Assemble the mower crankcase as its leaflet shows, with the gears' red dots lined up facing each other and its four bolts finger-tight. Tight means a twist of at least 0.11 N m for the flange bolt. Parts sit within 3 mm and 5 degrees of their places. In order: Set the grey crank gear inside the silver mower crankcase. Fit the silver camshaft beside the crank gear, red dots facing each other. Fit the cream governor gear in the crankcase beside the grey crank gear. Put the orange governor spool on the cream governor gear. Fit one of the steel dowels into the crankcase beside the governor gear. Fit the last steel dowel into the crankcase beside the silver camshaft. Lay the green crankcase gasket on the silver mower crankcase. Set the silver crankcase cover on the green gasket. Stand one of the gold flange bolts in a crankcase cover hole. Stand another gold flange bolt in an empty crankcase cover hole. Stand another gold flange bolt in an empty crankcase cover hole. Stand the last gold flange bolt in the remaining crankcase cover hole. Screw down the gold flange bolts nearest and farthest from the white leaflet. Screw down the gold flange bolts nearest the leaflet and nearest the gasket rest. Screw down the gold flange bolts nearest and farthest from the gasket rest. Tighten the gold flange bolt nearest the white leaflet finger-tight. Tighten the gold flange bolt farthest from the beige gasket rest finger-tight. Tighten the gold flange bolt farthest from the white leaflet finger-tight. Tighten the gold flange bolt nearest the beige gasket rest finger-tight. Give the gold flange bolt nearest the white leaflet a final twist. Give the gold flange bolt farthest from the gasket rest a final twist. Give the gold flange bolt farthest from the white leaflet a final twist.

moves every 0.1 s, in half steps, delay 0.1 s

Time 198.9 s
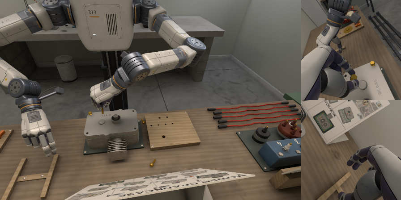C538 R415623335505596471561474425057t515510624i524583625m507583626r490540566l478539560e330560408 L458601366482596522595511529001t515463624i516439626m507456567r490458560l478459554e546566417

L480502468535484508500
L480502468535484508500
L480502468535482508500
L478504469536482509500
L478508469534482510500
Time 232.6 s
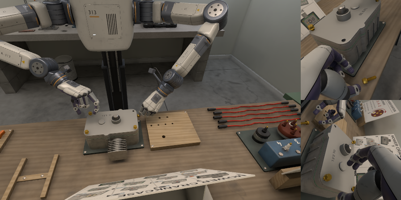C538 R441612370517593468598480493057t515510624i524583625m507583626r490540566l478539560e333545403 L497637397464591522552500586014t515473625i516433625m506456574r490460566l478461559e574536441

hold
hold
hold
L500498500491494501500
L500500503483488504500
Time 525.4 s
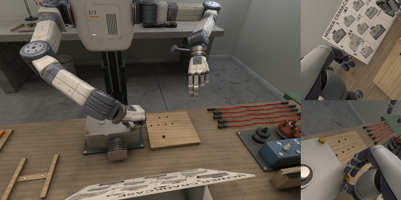C538 R490620358507600505583491555018t515530624i524563625m507564625r490540566l478539560e404563385 L551595387515594470529525592050t515485624i524421626m506421625r490460566l479461560e585542498

R500498500499534498500
R500500503499532498500
R498504501502520499500
R500508500500508500500
R502510499
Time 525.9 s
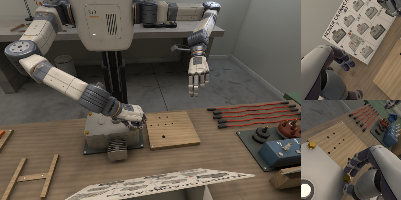C538 R490620358508600504593491536018t515530624i524563625m507564625r490540566l478539560e395562384 L551595387515594470529525592050t515485624i524421626m506421625r490460566l479461560e585542498

R503514500
hold
R501514502
R500514500
hold
hold
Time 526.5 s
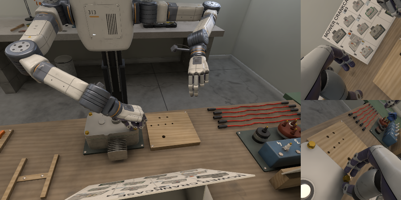C538 R490620358508600503593492536018t515530624i524563625m507564625r490540566l478539560e396562384 L551595387515594470529525592050t515485624i524421626m506421625r490460566l479461560e585542498

Rt500504500i499496500m500495500
hold
Rt500504500i500496500m500495500
Rt500504500i500496500m500497500
Rt501503499i500498499m500498499r500501499
Rt501508498i499496499m500495498r500500497l501500498
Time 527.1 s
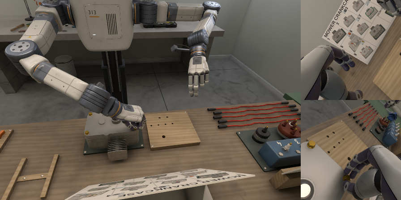C538 R490620358508600503593492536009t515535624i524559625m506558626r490540566l478539560e396562384 L551595387515594470529525592050t515485624i524421626m506421625r490460566l479461560e585542498

Rt501512496i498494498m499493497
Rt501510497r500500497l501500497
Rr500500497
R504512502t501504499m501498499r500500497l501500498
R504512502500502500500t500506498r500500497l500500498
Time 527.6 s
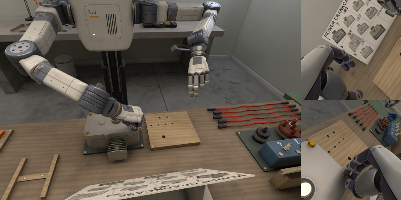C538 R490621357508600503593491536000t516542622i523556625m505552623r490540562l479539556e395563384 L551595387515594470529525592050t515485624i524421626m506421625r490460566l479461560e585542498

R505514504500504500500r500500497l500500498
R503514505501506502500r500500497l500500498
R503514505501510502500i499495498r500501497l501501498
R503514505501516502500l501501498
R503514505501524502500t500503500r499501499l500501498
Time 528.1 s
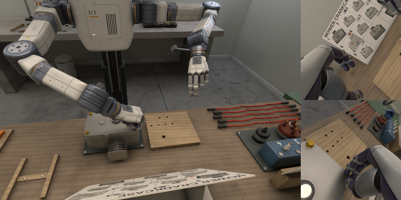C538 R490621357509600502595491530000t516544621i524557625m506551622r491540558l479540553e393562384 L551595387515594470529525592050t515485624i524421626m506421625r490460566l479461560e585542498

R503516505501530502500i499496499r499501499
R502518506501534502500t501502500i499497499r499502499l500501499
R502520506501534502500t501503499i499497499l500501499e478478496
R501520504501534502500t501502499i499499500
R502520506501534502500t501501500m500502501
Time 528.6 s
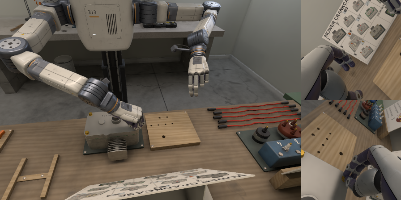C538 R490620357509600500600491503000t515544621i523553623m506551622r490543556l478541551e387557383 L551595387515594470529525592050t515485624i524421626m506421625r490460566l479461560e585542498

R499520506501534502500m500501501
R501520504501534502500
R501522504502534503500t502502500
R501522504502534503500t502501500i500500501
R501522504502534503500t502500501i500501501m500501501
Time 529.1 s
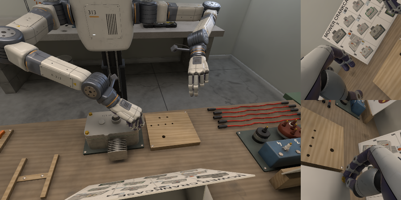C538 R490620358509600497596490474000t513544622i523553624m506552623r490543556l478542551e387548381 L551595387515594470529525592050t515485624i524421626m506421625r490460566l479461560e585542498

R501522504501534502500t503499501
R500522503501524502500t503497501i501503501m500501501r500500501l501500501e506512501
Rt503496501m500502501r500499502l501499502e507506500
Rt503495502r500499504l501499503
Ri500504501r500499504l500499503
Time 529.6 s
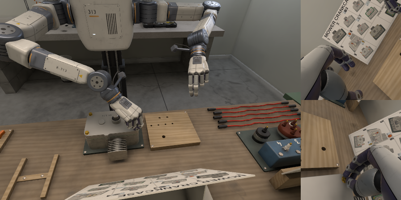C538 R490620358509599495589490456000t512543622i523552624m506554624r490542557l479541552e387548381 L551595387515594470529525592050t515485624i524421626m506421625r490460566l479461560e585543498

Rt504496501i500503501l500499503
Rt504496501i500503501
Rt504492502i501506501m500503500r500500502l500500502
Rt504489503i501509502m500507501r500498503l501499503
Rt504488503i501510502m500508501r500499505
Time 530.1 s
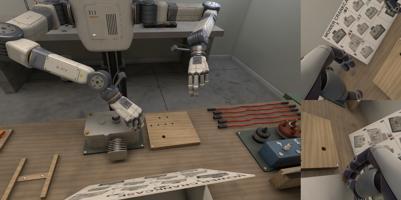C538 R490620358509600496589490456000t511543621i523553623m506555624r490541561l478540556e387548381 L551595387515594470529525592050t515485624i524421626m506421625r490460566l479461560e585542498

R500520503t504486504i500506501r500499503l501499502
Rt505484504r500500502l500500502
Rt506482505l500500501
Rt507480505
R498518504t508478505
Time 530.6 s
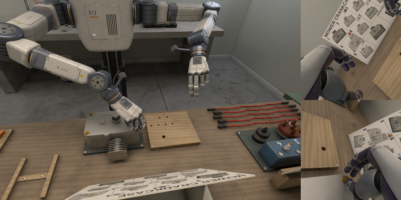C538 R490620358509600495589490456008t512540621i524563625m506563625r490540566l479539560e387548381 L551595387515594470529525592050t515485624i524421626m506421625r490460566l479461560e585542498

R498516504t508478505
R500510500t504494502
R502506499t501504500
R500502497t498509499
Rt497509498
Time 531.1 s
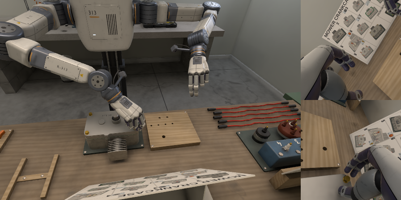C538 R490620359508600497589492456024t517524626i524564625m506563625r490540566l479539560e387547381 L551595387515594470529525592050t515485624i524421626m506421625r490460566l479461560e585543498

hold
hold
hold
R501482502502496503500m500501500
R501468504503490508500
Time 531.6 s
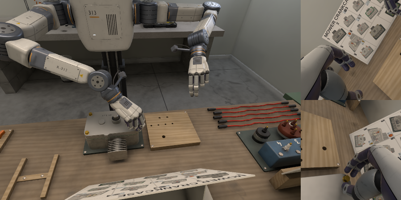C538 R490619359507600497590492456018t515530624i524564625m506563625r490540566l479539560e387546381 L551595387515594470529525592050t515485624i524421626m506421625r490460566l479461560e585543498

R500468507502478506500
R498486514501468502500
R496494515500464500500t500499500
R497496517500462500500
R497494517500462500500
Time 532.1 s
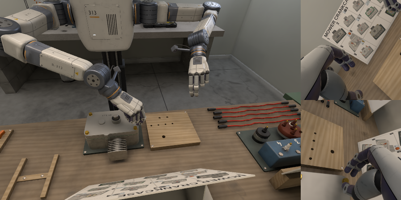C538 R490614362505600499598495481019t515530624i524564625m506564625r490540566l479539560e386544381 L551595387515594470529525592050t515485624i524421626m506421625r490460566l479461560e585542498

R497496517500462500500
R497496517500460500500e497522502
R497496517500460500500
R497496517502460499500
R497498517502462499500
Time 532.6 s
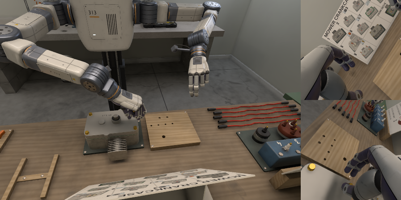C538 R489613366505600501599495515019t515529624i524564625m506564625r490540566l479539560e386551382 L551595387515594470529525592050t515485624i524421626m506421625r490460566l479461560e585542498

R497498517500462500500
R499498516500462500500
R498500518500460500500
R498500518500460500500
R497500517500462500500e527504500
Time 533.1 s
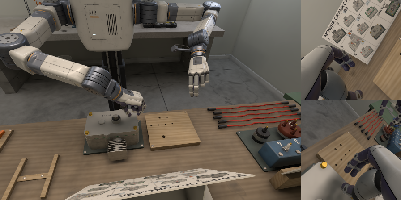C538 R488613371505600503588494547019t515529624i524564625m506564625r490540566l479539560e390556382 L551595387515594470529525592050t515485624i524421626m506421625r490460566l479461560e585542498

R499498516500462500500
R499498516500462500500
R498500518501462502500
R497502517500462503500
R497502517498462501500
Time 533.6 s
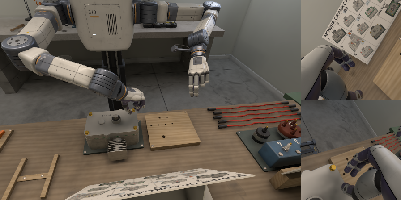C538 R488612375504600504568495574019t515529624i524564625m506564625r490540566l479539560e398557383 L551595387515594470529525592050t515485624i524421626m506421625r490460566l479461560e585542498

R497502517500462500500
R497502517500462500500
R500502517500462500500e538494505
R499504516500462500500
R497502517501462502500
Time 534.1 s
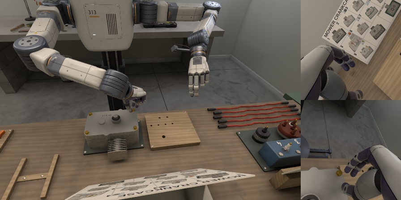C538 R487613379503600505539495592019t515529624i524564625m506564625r490540566l479539560e406557384 L551595387515594470529525592050t515485624i524421626m506421625r490460566l479461560e585542498

R498504518501462502500
R498504518500462500500
R499504516500464500500
R498502511498476501500
hold
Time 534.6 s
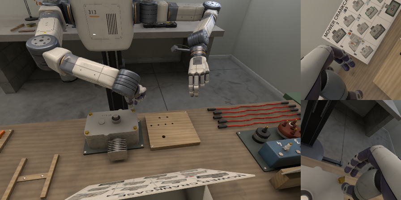C538 R486614383501600505510494599019t515529624i524564625m506564625r490540566l479539560e414557386 L551595387515594470529525592050t515485624i524421626m506421625r490460566l479461560e585542498

hold
hold
R499516498
R500530500
R500534500e505512504
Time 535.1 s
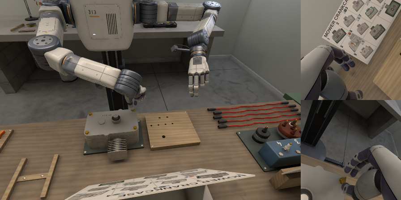C538 R486617383500600505510495599019t515529624i524564625m506564625r490540566l479539560e415559387 L551595387515594470529525592050t515485624i524421626m506421625r490460566l479461560e585542498

R502526499e507508503
R500520500e506506501
R498516501
R500510500
R500510500
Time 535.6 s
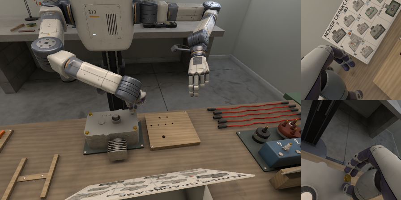C538 R486620383500600504510496599019t515529624i524564625m506564625r490540566l479539560e415560387 L551595387515594470529525592050t515485624i524421626m506421625r490460566l479461560e585542498

hold
hold
hold
hold
hold
Rt500504501i500495500m500495500
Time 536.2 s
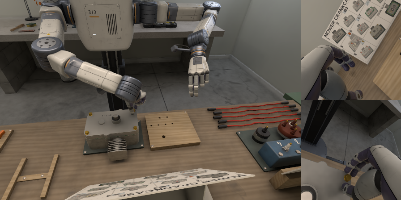C538 R486620383500600504510496599020t515529624i524564625m506564625r490540566l479539560e415560387 L551595387515594470529525592050t515485624i524421626m506421625r490460566l479461560e585542498

R498510501503502500500
Rt500504500i500495500m500495500
R500510503503502500500t500505500i500496500m500496500
R501510502502504499500t500504499i500497499m500498499
R500510500502506499500t501508498i499495498m500496498r500500498l501501498
